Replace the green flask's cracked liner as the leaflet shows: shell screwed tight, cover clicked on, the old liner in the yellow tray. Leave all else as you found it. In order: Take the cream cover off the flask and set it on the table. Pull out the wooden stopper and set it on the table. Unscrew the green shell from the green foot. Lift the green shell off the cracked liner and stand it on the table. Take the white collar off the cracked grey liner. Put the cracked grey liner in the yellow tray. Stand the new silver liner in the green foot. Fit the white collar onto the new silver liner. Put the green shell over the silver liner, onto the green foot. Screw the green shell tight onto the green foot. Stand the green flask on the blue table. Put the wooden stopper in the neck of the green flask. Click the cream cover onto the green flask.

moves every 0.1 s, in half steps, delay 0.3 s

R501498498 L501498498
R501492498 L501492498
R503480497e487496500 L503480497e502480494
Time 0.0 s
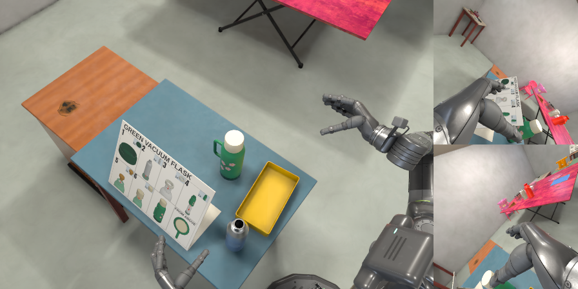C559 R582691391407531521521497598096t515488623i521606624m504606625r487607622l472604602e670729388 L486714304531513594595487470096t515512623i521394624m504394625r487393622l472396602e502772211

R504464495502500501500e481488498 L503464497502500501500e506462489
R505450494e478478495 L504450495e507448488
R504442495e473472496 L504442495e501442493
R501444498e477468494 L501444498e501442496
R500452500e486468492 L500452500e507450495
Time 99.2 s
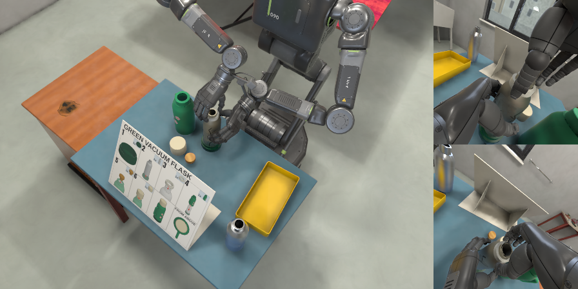C559 R503746429500600500425500434047t515515624i521576625m504577625r488578622l472578609e469670498 L502767429414550499498500600069t515495624i521411625m504410625r488408622l472407608e616746426

Rt501518496i500490498m500495498 Lt501479498i500509499m500502499r500501499
Rt502525494i500487497m500494498 Lt502471496i500513499m500504499r500502499
Rt502523495 Lm500506499
R500494503t502523495i499485497m500491498r500497500l500497500 Lt502473496i500514499m500508499l500501500
R502488501i499484497m500490498
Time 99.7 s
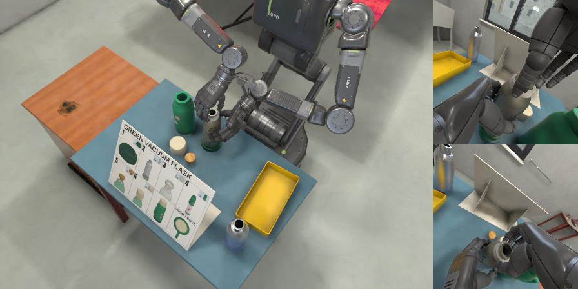C559 R503746429500600500425500434041t515518624i521574625m504574625r488570622l472571609e469670498 L502767429414550499498500600060t515491624i521417625m504415625r487416622l473417609e616745426

R502476501t501519496i499486498m500491499e502480504
R500468503t501516497i499489498m500493499
R498462506498498499500
R494458511495498496500
R481458526489500491500
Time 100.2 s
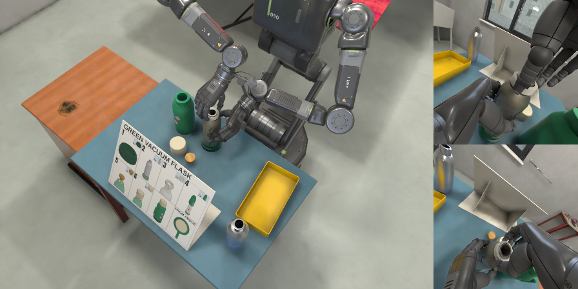C559 R503744429500600500425500434040t515519624i521574626m504574625r488567622l472569609e469668498 L502767429414550499498500600058t515490624i521417625m504415625r487416621l473419609e616746426

R469458539483500486500 L500496503
R456458552479500481500 L500492503
R451458558476500478500e445506623 L500486503
R455460556476500478500e455504626 L502476501
R464466548480500484500t500518497i500488498m501493498e468508610 L502468501
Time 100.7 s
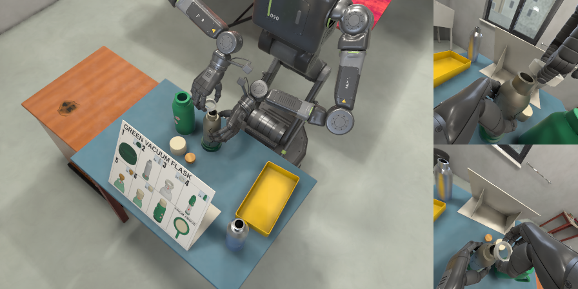C559 R500734433505600493426500433040t516518624i521574626m504574626r488567622l472569609e463665509 L502767429413550499498500600058t515490624i521418625m504415625r487416621l473419609e615746426

R475478534486500489500t500516497i500489498 L503466500
R485482519491500492500 L501458498
R494492508t501517497 L503466500
L502468501
L503478503
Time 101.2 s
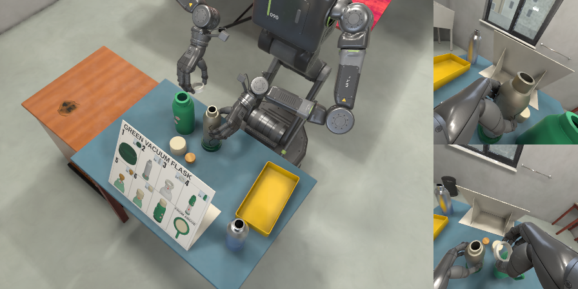C559 R489725444521595476426499433040t515518624i522573626m504574626r488567622l472569609e452667536 L502761429414550499498500600058t515490624i521417625m504415625r487416621l473419609e615744425

L502484501
hold
hold
hold
L504496501
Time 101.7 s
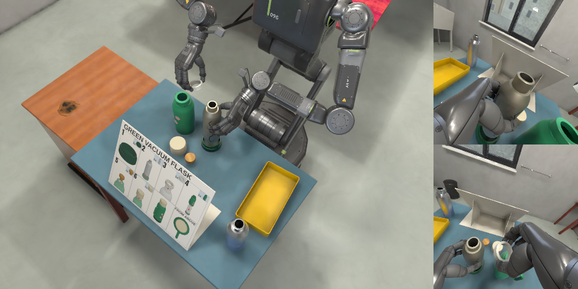C559 R488724445523594474426500433040t515518624i522573626m504574626r488567622l472569609e452667539 L502756429414550499498500600058t515490624i521417625m504415625r487416621l473419609e614743423

R504498501
R506498499
hold
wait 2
L508496493493506497500
L517498483484514495500
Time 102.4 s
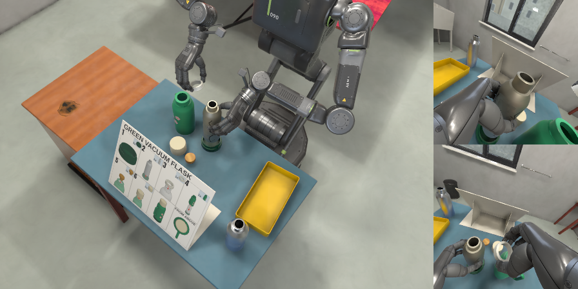C559 R489724445523594474426500433040t515518624i522573626m504574626r488567622l472569609e452667539 L502755429414550499498500600058t515490624i521418625m504415625r487416621l473419609e614743423

L530498463470524489500
Rt502517497i499489498 L540500450460532483500e564438449
L548500441452536480500e574424447
L550502441449540477500
L553502440450542475500
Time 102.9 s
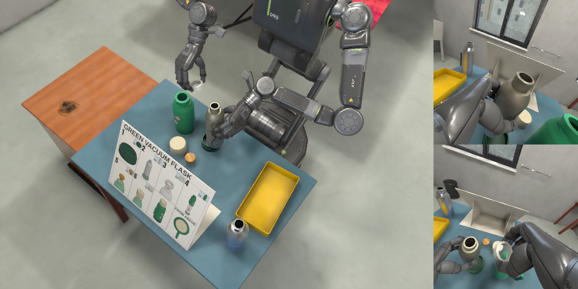C559 R489724445523594474426500433040t515518624i522573626m504574626r488567622l472569609e452667539 L506756424417555501511514598058t515490624i521418625m504415625r487416621l473419609e619739419

L555502439452542477500
L556506437453544475500
L556508437454544474500
L555508441456546475500e541420484
L555508441457546473500e529412483
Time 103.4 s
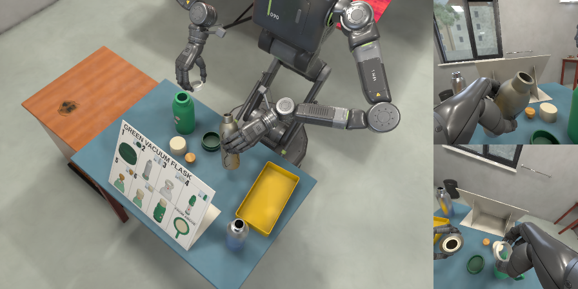C559 R489724445523594474426500433040t515518624i521573626m504574626r488567622l472569609e452667539 L519758409431572501549546574058t515490624i521418625m504415625r487416621l473419609e638720409

L555510441457546470500e515416484
L555508444457544470500t500473495i499513498m501507499r501503500e510430490
L553508447457544470500e509448495
L551508449454544471500e507464498
L548508454454544471500e507480501
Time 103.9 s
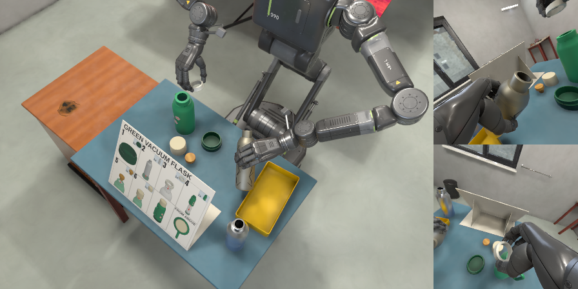C559 R489724445523594474426500433040t515518624i521573626m504574626r488567622l472569609e452667539 L534762393450587495582549528058t516490624i521418625m504415625r487416621l473419609e648700405

L545506454454544471500e503484500
L542506457453542472500
L538504459453542475500
L533510465459536477500t498474496i499514499
L527518473467530481500
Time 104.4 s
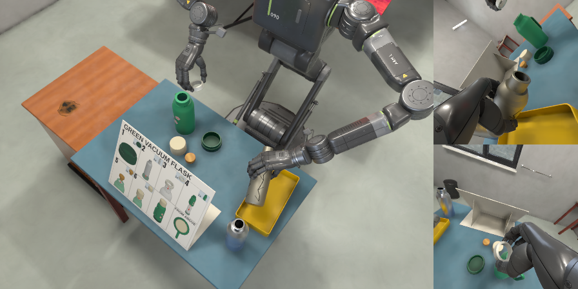C559 R489724445523594474426500433040t515518624i521573626m504574626r488567622l472569609e452667539 L548766380468592475594526477058t516489624i521417625m505415625r488416622l473419609e650692405

L518526484477520487500
L512530492488510493500
L504524498
L502514501497500500500
hold
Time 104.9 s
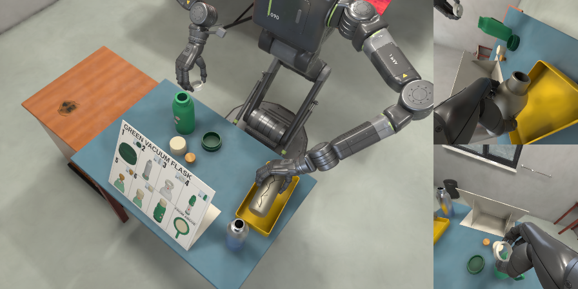C559 R489724445523594474426500433040t515518624i521573626m504574626r488567622l472569609e452667539 L555771371474587457586501449058t515489624i521417625m505415625r488416622l473419609e650691405

L500498503
hold
hold
hold
L500500503
L502508504499500502500
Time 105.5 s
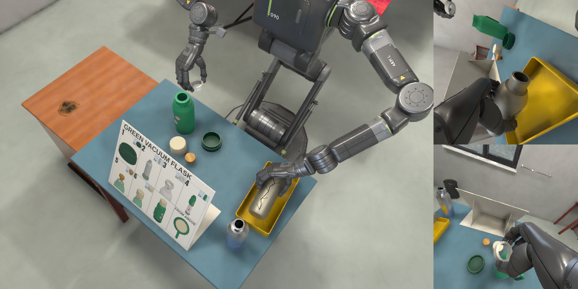C559 R489724445523594474426500433040t515518624i521573626m504574626r488567622l472569609e452667539 L555774371475586456586500449058t515489624i521417625m505415625r488416622l473419609e649694405

L503518505497500503500
L503526505495500503500
L503530505495500503500
L502530504495502503500
L503530503e497522503
L502528504e493520502
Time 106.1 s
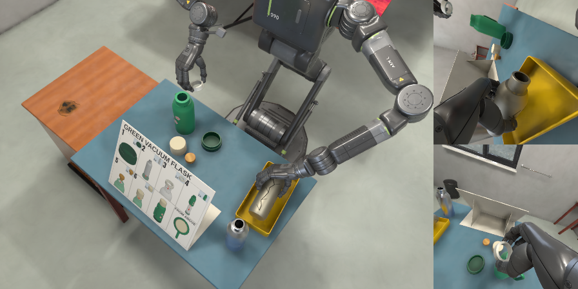C559 R489724445523594474426500433040t515518624i521573626m504574626r488567622l472569609e452667539 L556778371473585455586500449058t515489624i521417625m505415625r488416622l473419609e649697405

L500522503499500502500e493518502
L500518503
L500512503
L500506503
hold
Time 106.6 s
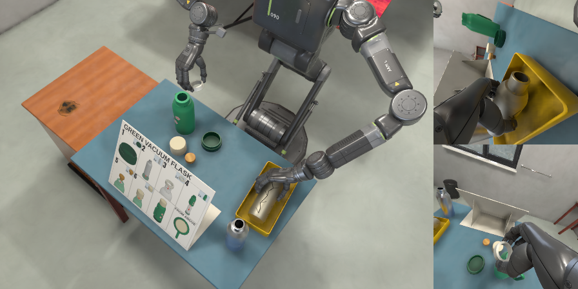C559 R489724445523594474426500433040t515518624i521573626m504574626r488567622l472569609e452667539 L556786371472584454586500448058t515489624i521417625m505415625r488416622l473419609e648702406

hold
L502504501t500480497i500511499m500506499r500503500
L502506501t500493500i500504500m500502500r500501500
L500504503t500501500i500499500m500499500r500499500l500499500
L502502501501500498500t500501500i500499500r500499500l500498500
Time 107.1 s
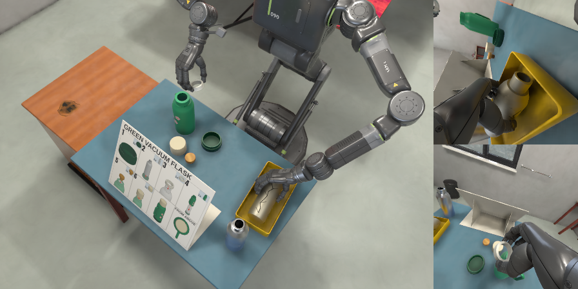C559 R489724445523594474426500433040t515518624i521573626m504574626r488567622l472569609e452667538 L556788371471583453586500449058t514489624i520417625m504414625r488415622l473419609e648704406

Lt501501500i500498500m500498500r500498500l500497500
L502500501t501502500i500498500m500498500r500498500l500497500
Lt501507500i500494500m500494500r500494500l500494500
L500496503t501510500i500491500m500491500r500490500l500491498
L500488503t501507500i500493500m500494500r500493500
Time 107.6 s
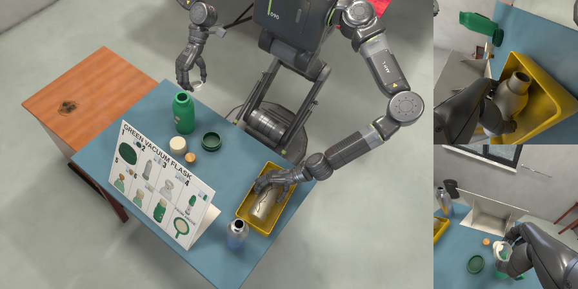C559 R489724445523594474426500433040t515518624i521573626m504574626r488567622l472569609e452667538 L556789371472584453586500449063t514491624i520415625m504412625r488413621l472416609e647704406

L500476503r500498500l500495498
L500456503
L499442502m500501500
L500438500r500501500
L500442503e508462496
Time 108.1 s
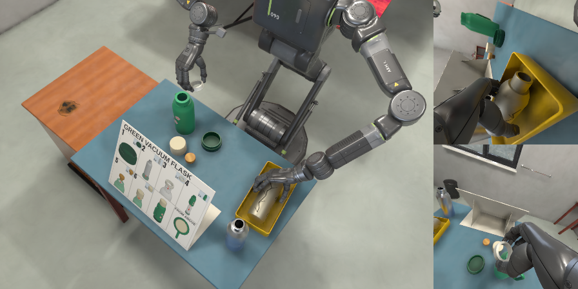C559 R489724445523594474426500433040t515518624i521573626m504574626r488567622l472569609e452667538 L556786372472584453586500449080t515501624i521406625m504405625r487404622l473408608e648703406

L502458501m500501500e507468498
L502472501
L500486503
hold
hold
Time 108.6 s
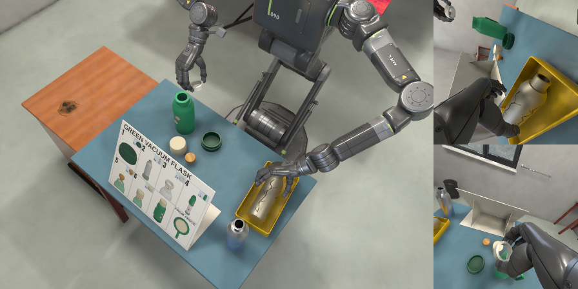C559 R489724445523594474426500433040t515518624i521573626m504574626r488567622l472569609e452667538 L556773371472584453586500449080t515501624i521406625m504406625r488405622l472406608e651694405

hold
L497496497506492502500t500505500i500495500m500495500r500495500l500494497
L495494491513484506500t500510499i500493500m500489500r500491500l500490495
L491492482524472512500t500510499i500493500m500489500r500489500l499490495
L489490478533460516500i500494499
L486488473539452519500i500496499
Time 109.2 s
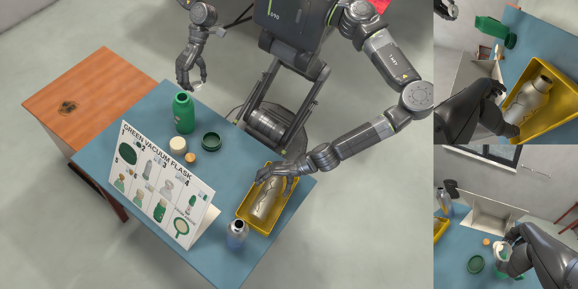C559 R489724445523594474426500433040t515518624i521573626m504574626r488567622l472569609e452667538 L556772371472585455587503452086t515504624i521402625m504403626r487403622l473404607e651693405

L487488472543450520500
L488488470543450520500
L488490470543450520500
L488490470545452521500e494520501
L489492468546454522500e495530503
